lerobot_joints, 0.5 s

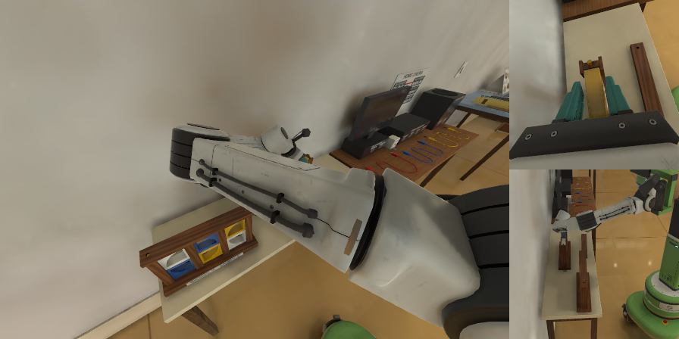R joints 2 85 119 87 -130 -26 -117, 605 -494 182, -33 -62 -71, -87 49 -3, 38. Torso joints 514. Base. Head -60 41. Camera 485 122 643, 38 -65 -66, -86 -50 0
{"j1.pos": 2.1, "j2.pos": 84.8, "j3.pos": 118.7, "j4.pos": 87.2, "j5.pos": -129.8, "j6.pos": -26.1, "j7.pos": -117.3, "grip.pos": 40, "t1.pos": 513.9, "forward.pos": 0.0, "left.pos": 0.0, "turn_left.pos": 0.0, "pan.pos": -59.8, "tilt.pos": 41.2}

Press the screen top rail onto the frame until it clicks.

{"j1.pos": -6.4, "j2.pos": 91.4, "j3.pos": 116.5, "j4.pos": 97.7, "j5.pos": -128.9, "j6.pos": -27.9, "j7.pos": -120.6, "grip.pos": 47, "t1.pos": 514.0, "forward.pos": 0.0, "left.pos": 0.3, "turn_left.pos": 0.0, "pan.pos": -59.7, "tilt.pos": 41.2}
